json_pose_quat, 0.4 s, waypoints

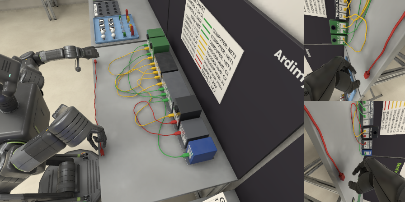R 333 -130 936, 9 -70 -71, 99 13 0, 10, tips 15 29 125, 15 65 126, 6 43 74, -10 40 66, -21 39 59. L 337 557 937, 1 71 -70, -100 1 0, 10, tips 15 -29 124, 15 -65 126, 6 -43 74, -10 -40 66, -21 -39 60. Base. Camera 473 -581 1777, 15 61 -78, 97 -23 0
{"right": {"position": [0.333, -0.130, 0.936], "rotation": [0.288, 0.611, 0.693, -0.251], "gripper": 0.010, "thumb": [0.015, 0.029, 0.125], "index": [0.015, 0.065, 0.126], "middle": [0.006, 0.043, 0.074], "ring": [-0.010, 0.040, 0.066], "little": [-0.021, 0.039, 0.059]}, "left": {"position": [0.337, 0.557, 0.937], "rotation": [0.274, -0.650, 0.656, 0.269], "gripper": 0.010, "thumb": [0.015, -0.029, 0.124], "index": [0.015, -0.065, 0.126], "middle": [0.006, -0.043, 0.074], "ring": [-0.010, -0.040, 0.066], "little": [-0.021, -0.039, 0.060]}, "base": [0.000, 0.000, 0.000]}

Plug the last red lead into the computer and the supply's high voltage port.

{"right": {"position": [0.332, -0.130, 0.893], "rotation": [0.288, 0.605, 0.698, -0.252], "middle": [0.006, 0.044, 0.073], "ring": [-0.010, 0.041, 0.065]}, "left": {"position": [0.337, 0.554, 0.893], "rotation": [0.272, -0.641, 0.667, 0.267], "gripper": 0.009, "thumb": [0.016, -0.029, 0.124]}}
